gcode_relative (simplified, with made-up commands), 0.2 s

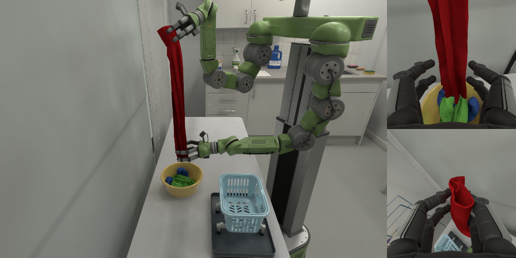R 594 -94 747, 84 41 -34, 24 -86 -46, 0, tips 20 -5 147, 18 9 148, -18 8 148, -18 -7 148. L 587 -77 224, 84 -51 -18, -53 -84 -10, 64, tips 18 40 146, 18 -40 147, -18 -40 147, -18 40 146. Base. Camera 904 804 821, -36 -82 -45, -91 41 -2

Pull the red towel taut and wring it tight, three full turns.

T1 G91 G1 X0.0 Y0.0 Z0.0 A0.0 B0.0 C0.0 S0.3
T2 G91 G1 X-1.1 Y0.2 Z0.4 A0.0 B0.0 C0.0 S55.4
T2 M100 (thumb) 0.0 -2.6 0.0
T2 M100 (index) 0.0 2.2 0.0
T2 M100 (middle) 0.0 2.3 0.0
T2 M100 (ring) 0.0 -1.3 0.0
